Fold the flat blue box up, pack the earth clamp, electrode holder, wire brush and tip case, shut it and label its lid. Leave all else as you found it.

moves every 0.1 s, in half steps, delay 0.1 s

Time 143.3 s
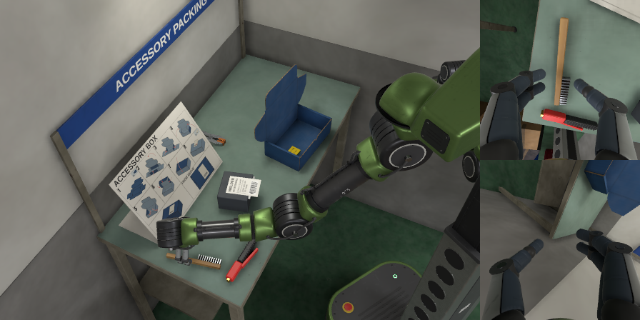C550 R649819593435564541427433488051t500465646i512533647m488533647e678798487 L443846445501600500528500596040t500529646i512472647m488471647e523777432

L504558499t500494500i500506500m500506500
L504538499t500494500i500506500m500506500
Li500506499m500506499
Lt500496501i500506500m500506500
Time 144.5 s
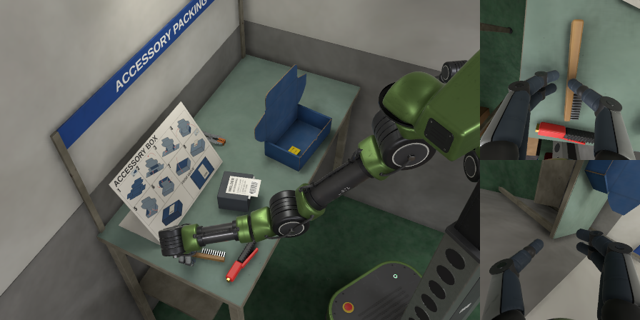C550 R650819594435564541427433488051t500465646i512533647m488533647e678798487 L444852446500600503529497596013t500521645i512492647m488489647e521774432

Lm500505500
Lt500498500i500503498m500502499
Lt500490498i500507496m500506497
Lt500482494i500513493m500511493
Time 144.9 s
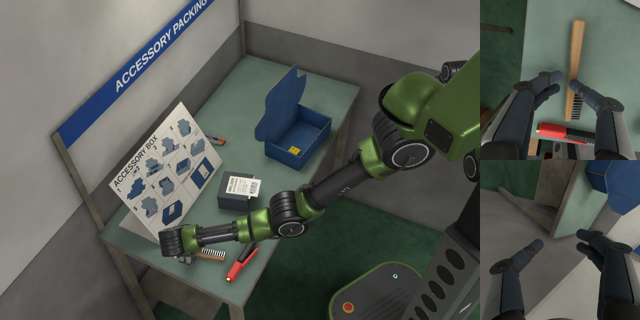C550 R649819593435564541427433488051t500465646i512533647m488533647e678798487 L444853446500600503529497596010t500522644i512496646m488494646e521774432

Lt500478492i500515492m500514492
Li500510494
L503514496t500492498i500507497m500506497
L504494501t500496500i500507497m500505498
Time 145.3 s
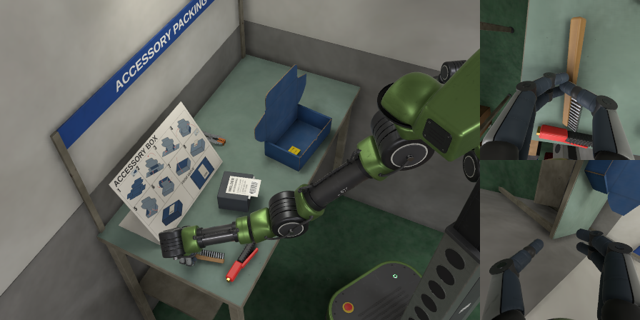C550 R648819593435564541427433488051t500465646i512533647m488533647e678798487 L443856445500600501528499596000t500507638i512503642m488502642e521775431

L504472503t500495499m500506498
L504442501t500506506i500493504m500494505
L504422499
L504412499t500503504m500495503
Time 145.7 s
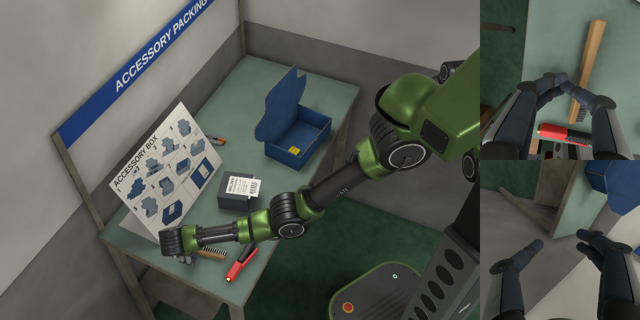C550 R649819593435564541427433488051t500465646i512533647m488533647e678798487 L443850445500600500528500596000t500510643i512501645m488499645e524777432

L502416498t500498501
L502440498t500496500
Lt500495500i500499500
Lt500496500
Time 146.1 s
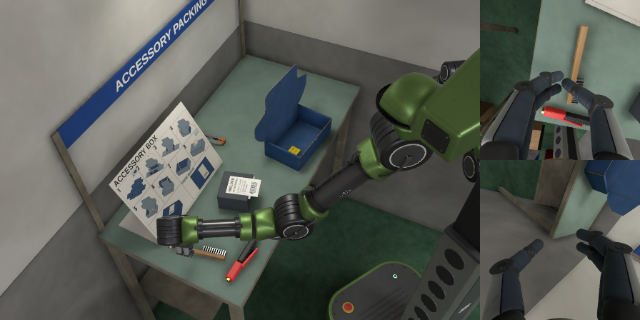C550 R649819593435564541427433488051t500465646i512533647m488533647e678798487 L444838445500600500528500596000t500510645i512497647m488496646e525778432

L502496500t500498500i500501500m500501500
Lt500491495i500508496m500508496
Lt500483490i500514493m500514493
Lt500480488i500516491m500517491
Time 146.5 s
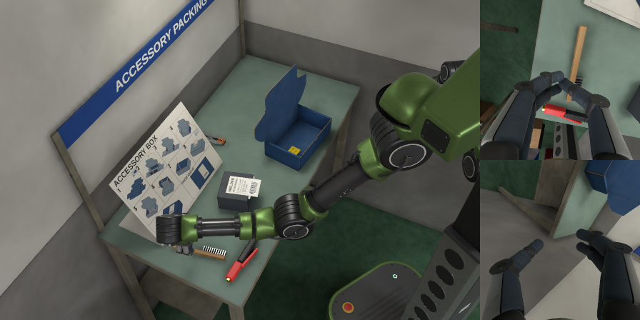C550 R649819593435564541427433488051t500465646i512533647m488533647e678798487 L444837445500600500528500596000t500505644i512499645m488499645e525778432

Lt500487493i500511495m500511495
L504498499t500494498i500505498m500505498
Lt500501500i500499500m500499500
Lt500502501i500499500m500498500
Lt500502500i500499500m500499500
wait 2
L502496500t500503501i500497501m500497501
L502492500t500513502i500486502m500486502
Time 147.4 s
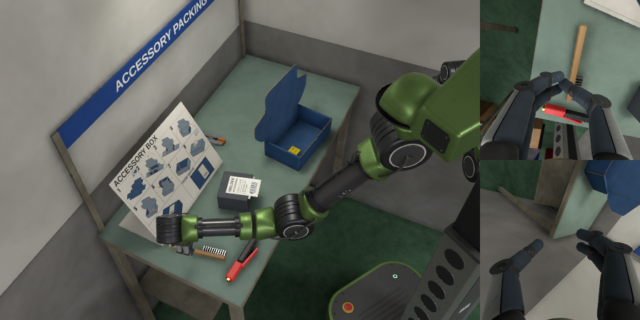C550 R649819593435564541427433488051t500465646i512533647m488533647e678798487 L444837445500600500528500596000t500507644i512497646m488497646e525778432

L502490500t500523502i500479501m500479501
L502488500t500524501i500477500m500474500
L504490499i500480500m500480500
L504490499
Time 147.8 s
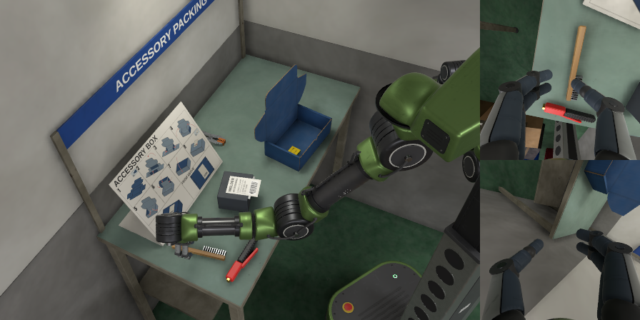C550 R649819593435564541427433488051t500465646i512533647m488533647e678798487 L444836445500600500528500596041t500531646i512474647m488473647e525778432

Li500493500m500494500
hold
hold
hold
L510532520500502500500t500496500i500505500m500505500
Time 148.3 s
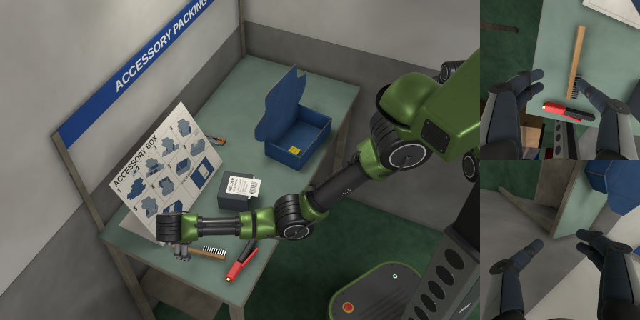C550 R649819593435564541427433488051t500465646i512533647m488533647e678798487 L444835445500600500528500596050t500534646i512467647m488467647e525778432

L521564541500504500500t500495500
L526586548t500495500i500506500m500505500
L521584539500504502500t500495500i500506500m500506500
L514576523t500495500i500506500m500506500
